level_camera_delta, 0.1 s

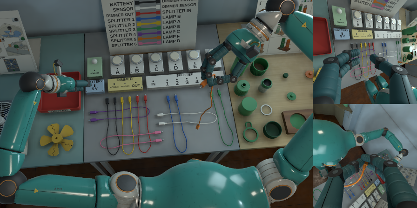R 139 684 343, -65 54 -53, -75 -50 42, 0, tips 0 -9 145, 12 0 143, -12 12 147. L -266 994 473, 44 82 37, 89 -44 -8, 21, tips 0 19 145, 12 -18 147, -12 -18 147. Base. Camera 1270, 0 93 37, 100 0 0

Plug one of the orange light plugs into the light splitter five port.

R500500500t500507497i500500499m500485494 L500500500500500500501t500500500i500500500m500500500 B500500500
